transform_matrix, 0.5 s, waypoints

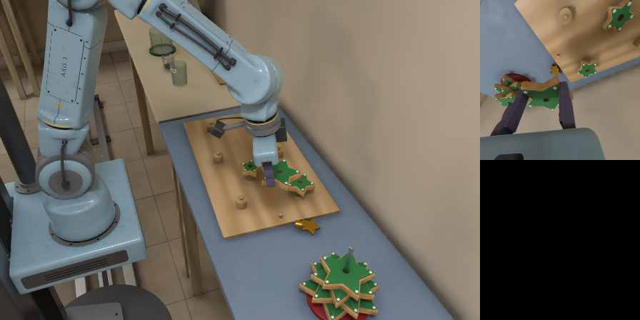R 457 -185 167, 16 -6 -99, 35 94 0, 50. Camera 169 -786 719, 27 72 -64, 94 -35 0
matrix: -0.921 0.355 0.159 0.457 0.350 0.935 -0.058 -0.185 -0.170 0.002 -0.986 0.167; gripper: 0.050

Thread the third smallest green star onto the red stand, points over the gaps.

matrix: -0.967 0.187 0.172 0.469 0.186 0.982 -0.028 -0.285 -0.174 0.005 -0.985 0.201; gripper: 0.048
